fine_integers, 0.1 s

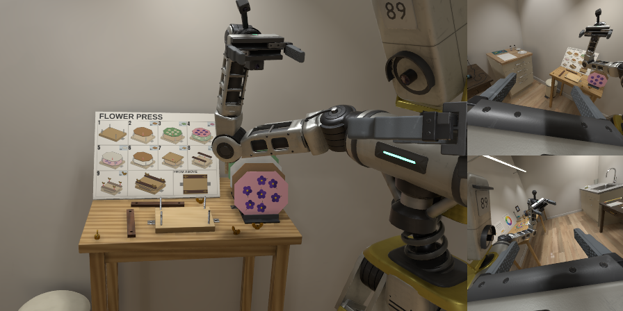R 298 -184 520, 23 96 -13, 97 -24 -6, 110. L 410 202 473, 32 -93 -20, -94 -29 -20, 110. Base. Camera 786 512 576, -49 -82 -29, -86 50 5
29750,-18384,51987,-15101,-11144,-12663,11000,41032,20234,47323,15368,-13418,14537,11000,0,0,0

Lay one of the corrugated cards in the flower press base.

28616,-18601,52579,-14675,-11501,-12529,11000,41034,20236,47322,15370,-13418,14537,11000,11,-9,-1
